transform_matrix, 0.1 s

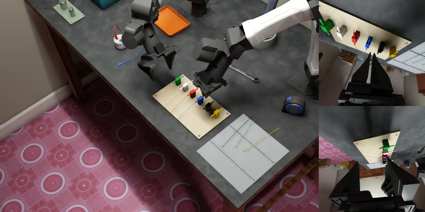R 440 -85 891, 1 58 -82, -100 1 0, 75. L 382 85 871, 50 -10 -86, -9 98 -17, 8. Camera 947 675 1933, -32 -50 -81, -77 63 -9
right matrix: -0.011 -1.000 0.006 0.440 -0.817 0.012 0.577 -0.085 -0.577 0.001 -0.817 0.891; gripper: 0.075
left matrix: -0.861 -0.087 0.501 0.382 -0.161 0.981 -0.105 0.085 -0.482 -0.171 -0.859 0.871; gripper: 0.008

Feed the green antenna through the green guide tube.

right matrix: -0.009 -1.000 0.006 0.440 -0.816 0.011 0.578 -0.085 -0.578 0.000 -0.816 0.891
left matrix: -0.852 -0.130 0.507 0.371 -0.173 0.984 -0.039 0.128 -0.494 -0.121 -0.861 0.867; gripper: 0.001
